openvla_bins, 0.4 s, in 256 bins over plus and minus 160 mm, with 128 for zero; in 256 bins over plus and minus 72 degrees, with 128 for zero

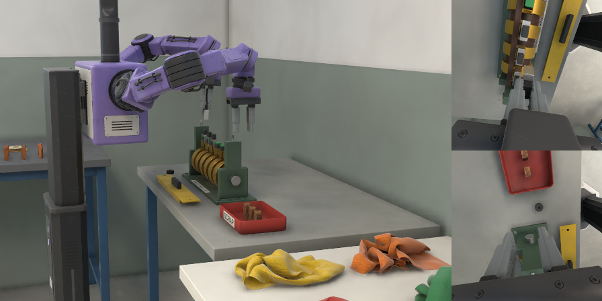R 53 -69 1975, 0 99 17, -95 6 -30, 34. L -74 -164 2361, -6 99 11, -95 -2 -32, 12. Base. Camera 1356, 0 -98 -17

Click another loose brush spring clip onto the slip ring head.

128 128 128 128 128 128 94 155 151 71 125 128 131 0 128 128 128
